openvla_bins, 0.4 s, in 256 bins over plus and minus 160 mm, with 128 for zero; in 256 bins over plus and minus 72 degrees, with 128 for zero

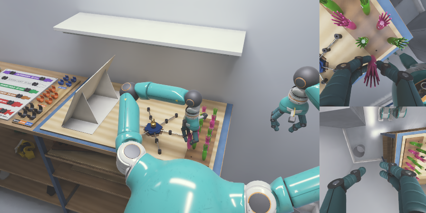R 461 76 966, 6 70 72, -92 -23 30, 31, tips 0 -25 145, 12 24 147, -12 23 147. L 138 155 1200, 1 80 60, 44 54 -72, 9, tips 0 15 144, 12 -11 146, -12 -12 146. Base. Camera 975, 0 -80 -60

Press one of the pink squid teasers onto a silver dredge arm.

128 128 128 128 128 128 63 128 128 128 128 128 128 128 128 128 66 94 165 129 130 130 1 128 128 128 128 128 128 128 128 128 128 128 128
